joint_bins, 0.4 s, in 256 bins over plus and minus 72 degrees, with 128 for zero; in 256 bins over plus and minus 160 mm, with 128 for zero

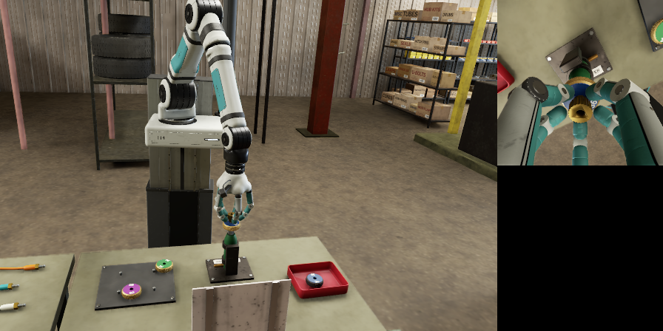R joints -26 31 118 -1 31 -168, 472 202 203, 0 -1 -100, -97 -25 0, 33, tips 0 -25 147, 23 -7 147, 15 20 147, -14 20 147, -24 -8 146. Torso joints 892. Base. Camera 1567 128 786, -93 10 -35, 8 99 6

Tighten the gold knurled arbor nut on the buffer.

128 128 129 128 127 131 35 128 134 128 123 130 128 125 124 128 132 123 128 133 129 128 128 128 128 128
